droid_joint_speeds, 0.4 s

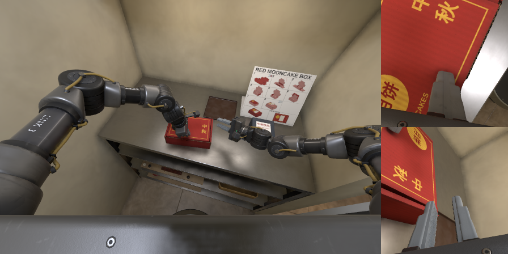R joints 59 43 -115 93 30 -2 -4, 581 -151 989, 63 73 -27, 42 -3 91, 22. L joints 80 10 -110 83 -49 -10 72, 544 13 947, 13 -28 -95, -99 -4 -13, 0. Torso joints 907. Base. Head 0 54. Camera 122 0 1592, 58 0 -81, 0 -100 0

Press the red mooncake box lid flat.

[0.00, 0.00, 0.00, 0.00, 0.00, 0.00, 0.00, 0.80, 0.00, 0.03, 0.00, 0.00, -0.01, 0.02, -0.02, 1.00, 0.000, 0.000, 0.000, 0.000, 0.00, 0.00]
